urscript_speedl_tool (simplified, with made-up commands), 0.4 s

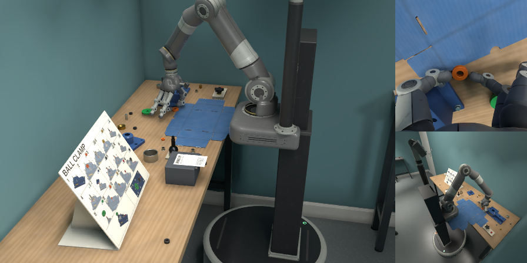R -122 940 2094, 5 100 -4, -65 0 -76, 36, tips 0 -32 158, 30 124 157, 0 28 160, -30 124 157. Base. Camera 953, 0 45 89, 100 1 0

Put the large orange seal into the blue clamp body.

speedl(in_tool([0.000, 0.000, 0.000, 0.00, 0.00, 0.00]), a=5)
rq_move(216)
set_thumb([0.000, 0.006, 0.000])
set_index([0.000, 0.000, 0.000])
set_middle([0.000, -0.015, 0.000])
set_ring([0.000, 0.000, 0.000])
set_base([0.000, 0.000, 0.000])
